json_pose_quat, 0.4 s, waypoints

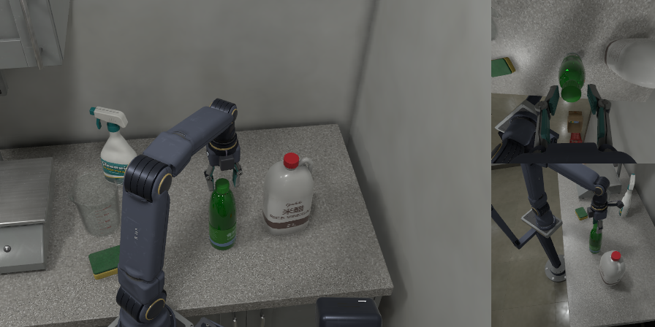R 459 60 237, 0 0 -100, 78 -62 0, 50. Camera -325 -579 1372, 55 41 -73, 61 -79 2
{"arm": {"position": [0.459, 0.060, 0.237], "rotation": [0.001, 0.900, 0.435, -0.001], "gripper": 0.050}}

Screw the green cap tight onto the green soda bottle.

{"arm": {"position": [0.424, 0.054, 0.283], "rotation": [0.001, 0.896, 0.443, -0.001]}}
